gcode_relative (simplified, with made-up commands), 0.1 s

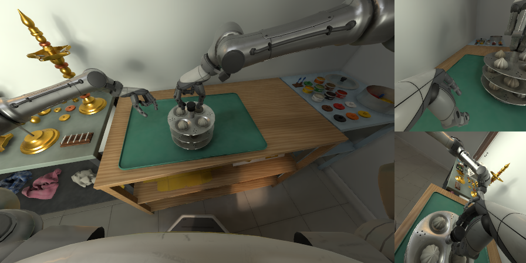R 524 36 211, 1 -1 -100, 10 99 -1, 40, tips 14 23 134, 26 79 135, 7 79 135, -11 44 71. L 604 238 107, -30 -41 -86, -81 59 0, 28, tips 14 -20 134, 16 -81 135, 7 -47 80, -11 -43 71. Camera 131 4 536, 63 1 -77, 2 -100 0

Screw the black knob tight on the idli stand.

T1 G91 G1 X0.2 Y-0.9 Z-0.1 A-0.2 B-0.1 C10.5 S40.3
T2 G91 G1 X0.5 Y-0.6 Z-0.2
